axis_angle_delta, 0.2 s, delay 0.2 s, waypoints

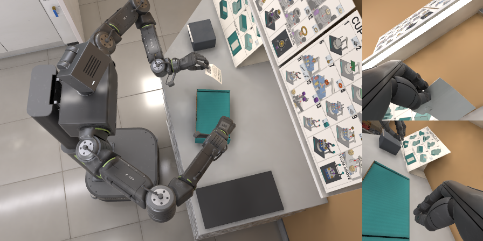R 545 -73 168, 9 16 -98, 48 86 18, 0, tips 12 34 103, 19 41 105, 4 40 105, -10 42 102, -23 44 92. L 493 201 179, 88 -1 -47, -47 -14 -87, 0, tips 13 -34 104, 19 -42 105, 3 -43 105, -10 -38 102, -23 -40 92. Base. Camera 377 -550 1534, 0 35 -94, 100 -3 -1

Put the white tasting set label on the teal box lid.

right position: 0.0 0.0 -0.1; gripper: 0.0; thumb: 0.1 0.4 0.0; index: 0.0 0.0 0.0; middle: 0.0 -0.1 0.0; ring: 0.0 0.1 0.0; little: 0.0 0.0 0.0
left position: 1.2 -10.7 -0.5; rotation: -0.54 -0.16 -0.82 0.7; gripper: 0.0; thumb: 0.1 -1.2 -0.4; index: -0.2 0.8 -0.4; middle: 0.0 0.4 -0.2; ring: 0.0 0.0 0.0; little: 0.0 0.0 0.0
base: 0.0 0.1 0.0
